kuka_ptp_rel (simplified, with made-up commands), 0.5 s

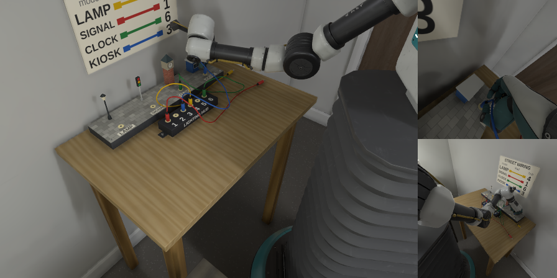R joints 34 14 58 -26 -92 102, 518 -468 58, 13 -4 -99, -31 -95 0, 5, tips 17 33 107, 18 62 107, 6 43 74, -10 40 66, -21 39 59. Torso joints 389. Base. Camera 362 514 633, 11 -72 -69, -99 -14 -1

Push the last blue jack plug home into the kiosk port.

PTP_REL {A1 -0.08, A2 0.24, A3 -0.16, A4 0.21, A5 0.26, A6 0.01}
GRIP(0.0)
SET_thumb({thumb_x 0.1, thumb_y 4.0, thumb_z -1.0})
SET_index({index_x 1.1, index_y -6.4, index_z 0.3})
